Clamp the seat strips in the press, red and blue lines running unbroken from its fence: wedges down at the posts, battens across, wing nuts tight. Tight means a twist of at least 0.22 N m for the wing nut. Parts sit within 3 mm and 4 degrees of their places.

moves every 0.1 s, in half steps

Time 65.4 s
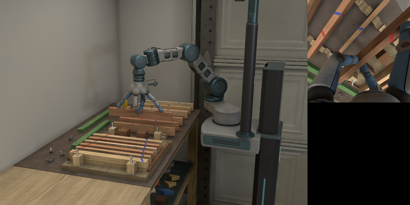C517 R480637673500600500465499406009t500486656i620500641m500515657r380500641e546567702

R493464475500562500500
R491484474501578498500e486508485
R489490473500584500500e484512484
R491494472500584500500e484510484
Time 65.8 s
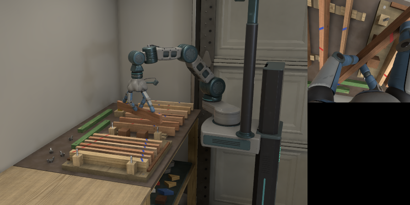C517 R478633668500600500425500434009t500486656i620500641m500515657r380500641e544568699

R490496469500584500500e479508481
R488498468500584500500e482512480
R487498466500584500500e479512481
R490498466500584500500
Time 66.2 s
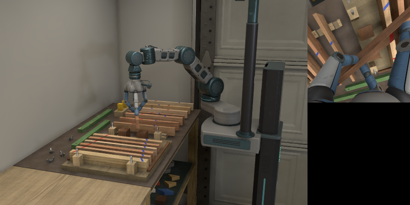C517 R476633660500600500400500498009t500486656i620500641m500515657r380500641e540570695

R490500466500584500500
R488500465499584502500
R488498468498584503500
R488498468498584503500e489510480
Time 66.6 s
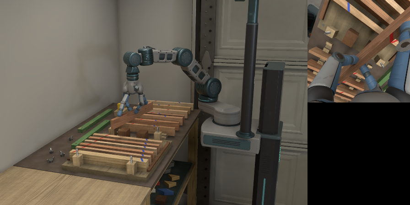C517 R473633653499600500418500557009t500486656i620500641m500515657r380500641e536571691

R490500466498584503500
R490502466498584503500
R488502468498584503500e492512465
R490504469499582504500e491512460
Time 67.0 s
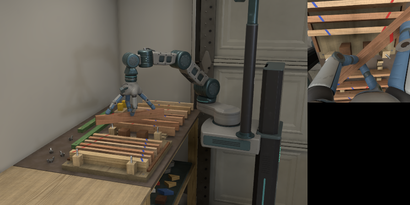C517 R471633646497600500466499594009t500486656i620500641m500515657r380500641e534574685

R492508470499582502500e487510462
R494510474498584503500e488510468
R493518478499580504500t500523485i493500505m500463471r507500505
R494538477501554503500
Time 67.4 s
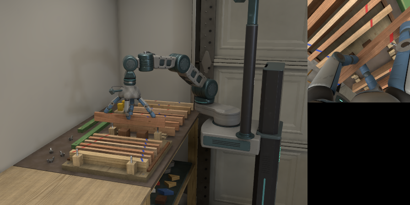C517 R469636641495600501524500597009t500486656i620500641m500514656r380500641e532577678

R493562478500526500500
R495576487500508500500
R499576497
R500562500
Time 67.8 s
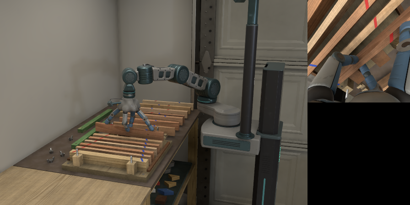C517 R468650638496600502531500595009t500486656i620500641m500514656r380500641e530591675

R502546501
R503526499
R507512497
R504512498498500496500
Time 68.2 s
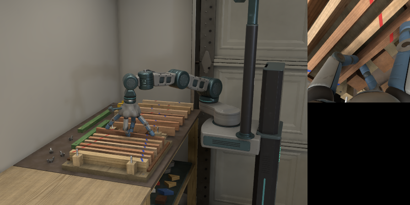C517 R469657638496600501530500595009t500486656i620500641m500514656r380500641e531597675

R502518501497500491500
R498514503
R499504502498500496500
hold
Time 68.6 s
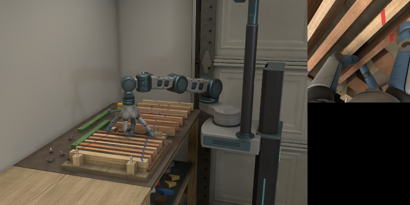C517 R469659638500600500531500595009t500486656i620500641m500514656r380500641e529603675

R498500499
R499500497
hold
hold
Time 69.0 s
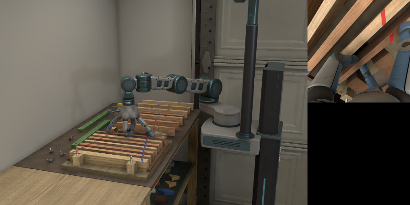C517 R469660638500600500531500595009t500486656i620500641m500514657r380500641e528604675

Rt500517490i495500504m500471480r505500504
R500500500t500506497i498500501m500489494r502500501
Rt500499500i499500500m500501500r501500500
Rt500498500i499500500m500502500r501500500
Ri500500501r500500501
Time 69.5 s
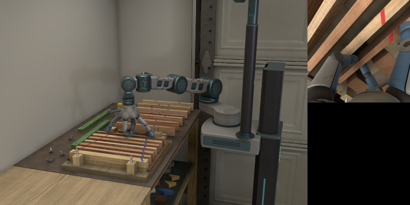C517 R469659638500600499531500595013t500485656i619500641m500517657r381500641e528604675

Ri499500501
R500498500t500499500i500500501
R500484500493500503500m500499499
R496470502485504507500r500500499
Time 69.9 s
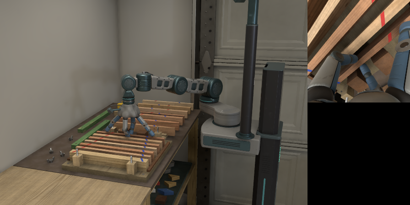C517 R469657638498600496531504595015t500484656i620500642m500517657r380500642e529605676

R495470504485514514500r499500499
R491478499488522521500t500494500i501500499m500506500r499500499
R489486495491530528500t500481501i503500498m500519501r498500498
R485490494492532529500t500469501i503500497m500531501r498500498
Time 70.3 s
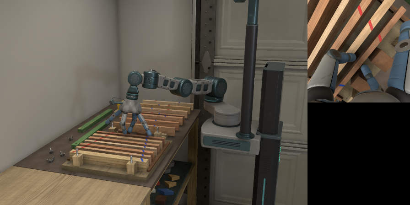C517 R466653637481598490545518587036t500472657i621500640m500527657r379500640e535609678

R483496496489524519500t500466501i503500497m500534501r497500498e532516517
R487500498486512510500m500525500
R492502504485506504500
R499502502483504503500
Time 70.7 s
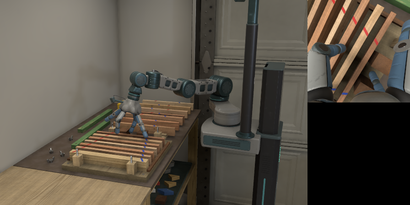C517 R463653637472595484551528581091t500444657i623500639m500555658r376500638e540611683

R498500499483504500500e502484546
R497506498478504500500e509446543
R494506498472506502500e522418542
R493508500469508503500e527404541
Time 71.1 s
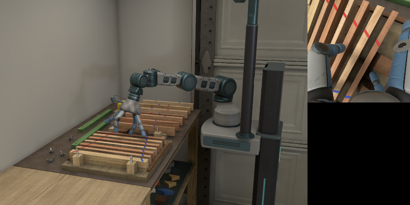C517 R462654636469590469554543572094t500443657i623500639m500557657r376500638e542604691

R494516501474506502500e517432531
R494528501484504501500e507476517
R494528488e496498499
R489516470e479492485
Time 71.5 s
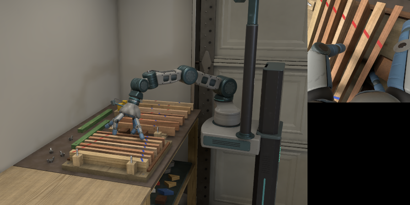C517 R461658634468587462556550566094t500443657i624500639m500557657r376500638e544596695

R486508456e474484477
R485504451e472478473
R485498448e466466469
R485500448e462458467
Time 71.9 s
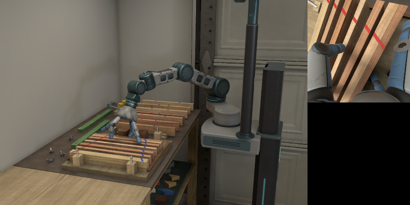C517 R457659624468587462556550566096t500443657i624500639m500558657r376500638e537591690

R484500450e464452465
R485500451m500498500e463448462
R485500451m500497500
R485500448
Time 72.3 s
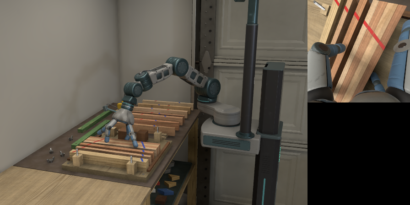C517 R454659614468587462556550566097t500443657i624500639m500559657r376500638e530582682

R485500448m500496500e464446446
R485500448m500495500e465432442
R489502453e478458451
R494498467m500494500e488484465
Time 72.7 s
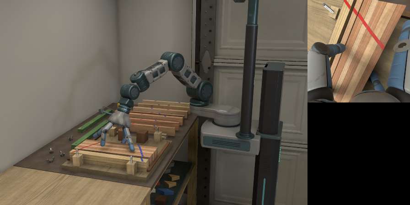C517 R451659604468587462556550566096t500443657i624500639m500558657r376500638e524574672

R496498478e491492474
R493500478e494498481
R493498478e493502483
R494498477m500494500e494500481
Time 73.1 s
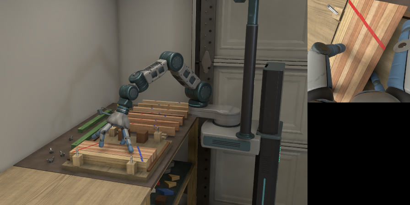C517 R450659601468587462556549567097t500443657i624500639m500560657r376500638e522573668

Rm500493500e495500487
R498500489m500491500
Rm500489500
Rm500488500
R500498490
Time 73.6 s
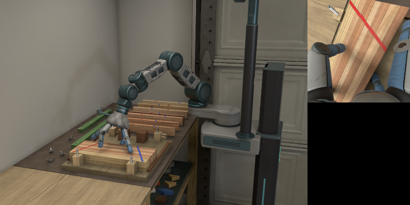C517 R449659600468587463556549567099t500443657i624500639m500561657r376500638e521573666

R501478496m500487500
R503456499497498501500m500486500
R509446508500494500500m500484499
R513450516505490496500t500505500m500494500
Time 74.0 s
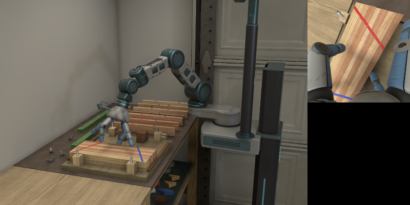C517 R451651602470588463554548569092t500443657i624500639m500554658r376500638e523570668

R519462525513482492500t500512500m500502500
R523474533520474489500t500512500m500509500
R525478537521470488500t500512500
R527482538522470486500t500512500
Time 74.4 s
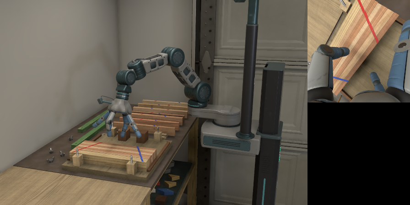C517 R455646607481593469545537581084t500456657i624500639m500559658r376500638e524568670

R527484538522470486500t500512500
R526488543522470489500t500512500
R530492565516480491500t500512500m500501500
R536492588507492497500t500509500m500499500
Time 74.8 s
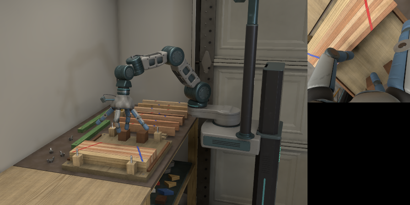C517 R462643620493598480530521593069t500472658i624500639m500561657r376500638e524567672

R539494605502500501500t500505498i499500500m500487499r501500501
R538498609503502502500t500503500i501500499m500496500r500500499
R535504604t500503500i501500499m500488500
R535504604502500501500m500488500r499500499
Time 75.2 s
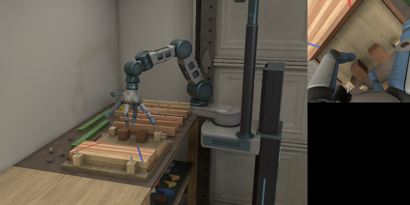C517 R469643640491598481531521593058t500477657i624500638m500553657r377500638e535560687

R536502606502500501500
R535500604502500501500m500488500
R533502606502500501500m500488500
R533502606502500501500m500488500
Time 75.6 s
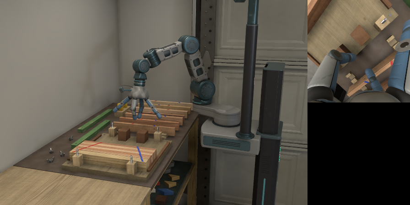C517 R478643665489598482530521593040t500478657i624500638m500537657r376500638e546556700

R535502607503500502500m500488500
R533502606m500488500
R533504606502500501500t500504499i499500501m500494498r501500501
R533502606502500501500t500514493i495500505m500480490r505500505
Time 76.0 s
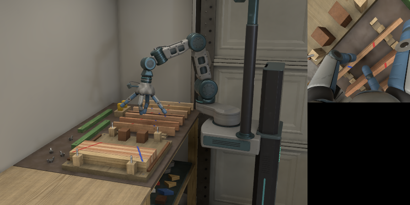C517 R484644685487598483529520593028t500479657i624500638m500526657r376500638e557554710

R535502607t500501500i499500500m500497499r501500500
R533502606503502502500t500507496i497500502m500485494r503500502
R533504606t500491504i502500498m500507505r498500498
R533502606t500501500i500500499m500498500r500500499e536502535
